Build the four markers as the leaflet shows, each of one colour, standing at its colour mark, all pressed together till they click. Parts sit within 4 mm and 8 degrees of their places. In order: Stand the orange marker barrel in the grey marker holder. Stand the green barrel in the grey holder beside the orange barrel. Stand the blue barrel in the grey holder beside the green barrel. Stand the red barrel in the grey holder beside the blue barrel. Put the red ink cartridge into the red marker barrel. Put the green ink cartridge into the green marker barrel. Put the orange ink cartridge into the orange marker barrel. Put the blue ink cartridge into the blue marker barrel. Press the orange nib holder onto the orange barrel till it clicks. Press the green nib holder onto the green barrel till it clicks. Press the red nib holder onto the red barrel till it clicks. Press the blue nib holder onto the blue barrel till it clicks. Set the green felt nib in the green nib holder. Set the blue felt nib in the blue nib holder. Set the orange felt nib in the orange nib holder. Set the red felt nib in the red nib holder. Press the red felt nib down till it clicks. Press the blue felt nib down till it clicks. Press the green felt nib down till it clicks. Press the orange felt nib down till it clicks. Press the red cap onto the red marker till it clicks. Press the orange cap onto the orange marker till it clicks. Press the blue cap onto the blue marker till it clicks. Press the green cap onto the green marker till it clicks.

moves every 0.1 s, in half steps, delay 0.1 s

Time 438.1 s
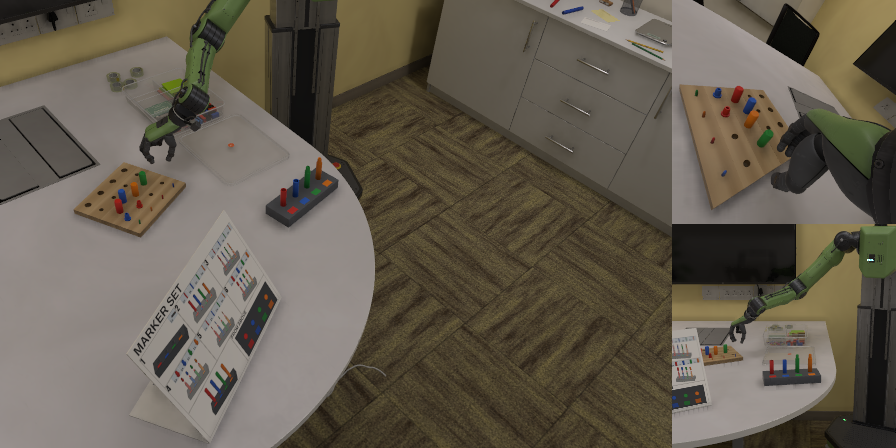C544 R394791608493600498403493478032t514523624i524570626m507570626r490540566e423733689

B507500497
B519500492
B532499482
B543499473
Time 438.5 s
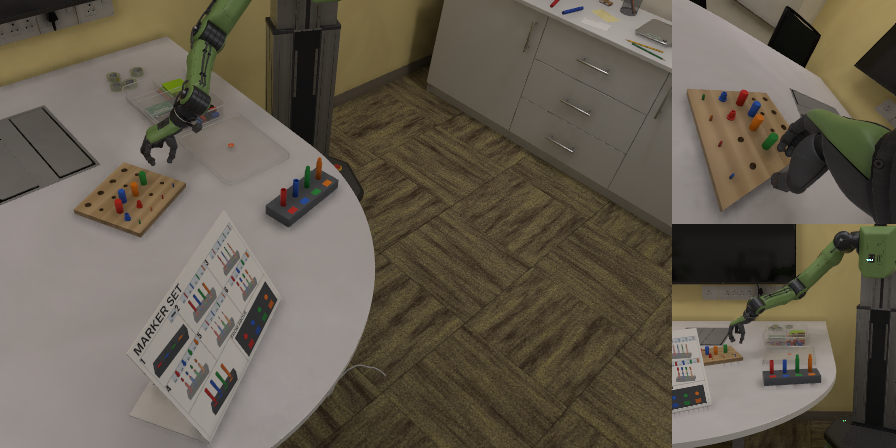C544 R396791604493600497403493478032t514523624i524570626m507570626r490540566e424733685

R500504497 B553498470
B559497468
B561497468
B561497471
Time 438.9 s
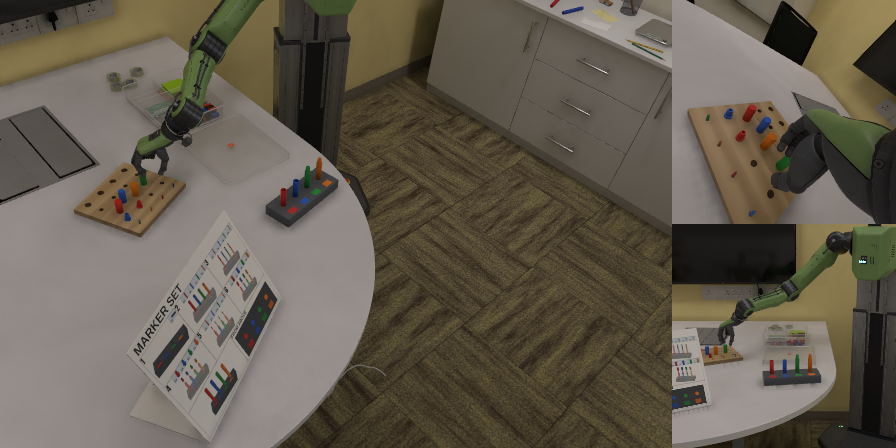C544 R391791590493600498401493485032t514523624i524570626m507570626r490540566e425733671

B558497473
B552497476
R499498501 B543498481
B531498488
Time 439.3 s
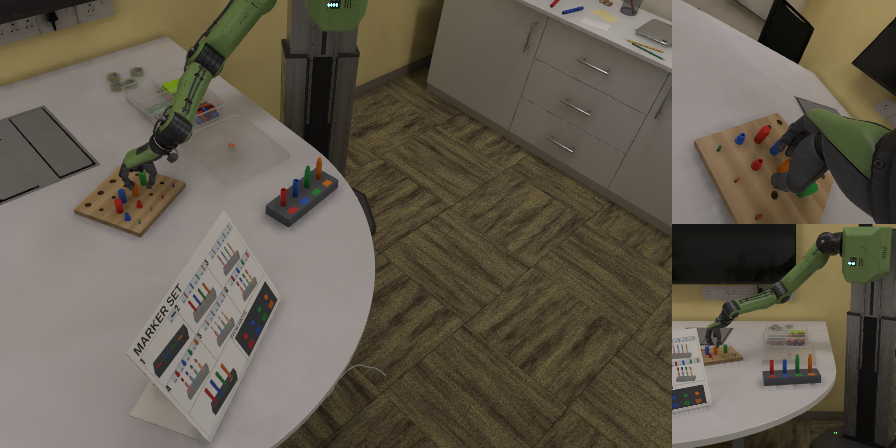C544 R386792576493600499401493493032t514523624i524570626m507570626r490540566e426733653

R500496503500500500500 B518498493
hold
hold
hold
